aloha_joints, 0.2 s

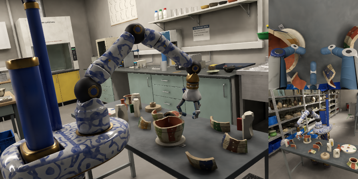R joints -2 46 -24 91 27 54 19, 539 -104 102, -8 9 -99, 61 -78 -12, 44, tips 0 -30 132, 26 15 132, -26 15 132. Torso joints 575. Base. Camera -279 -873 499, 53 82 -20, 82 -56 -13
[-0.043, 0.807, -0.425, 1.592, 0.464, 0.948, 0.328, 0.31, 0.000, -0.030, 0.132, 0.026, 0.015, 0.132, -0.026, 0.015, 0.132, 0.575, 0.000, 0.000, 0.000]

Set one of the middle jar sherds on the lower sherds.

[-0.067, 0.839, -0.488, 1.564, 0.561, 0.935, 0.622, 0.31, 0.000, -0.030, 0.132, 0.026, 0.015, 0.132, -0.025, 0.015, 0.132, 0.575, 0.000, 0.000, 0.000]
